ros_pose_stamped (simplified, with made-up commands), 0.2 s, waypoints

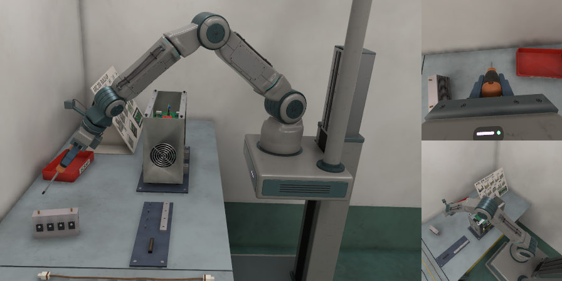R 743 196 136, 58 0 -81, 0 -100 0, 31. Base. Camera 388 1250 639, -6 -92 -38, -100 4 6
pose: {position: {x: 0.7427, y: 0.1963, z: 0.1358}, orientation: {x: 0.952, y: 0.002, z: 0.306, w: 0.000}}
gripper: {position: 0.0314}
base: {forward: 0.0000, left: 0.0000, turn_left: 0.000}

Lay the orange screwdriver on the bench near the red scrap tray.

pose: {position: {x: 0.7441, y: 0.1971, z: 0.1295}, orientation: {x: 0.952, y: 0.001, z: 0.306, w: 0.001}}
gripper: {position: 0.0217}
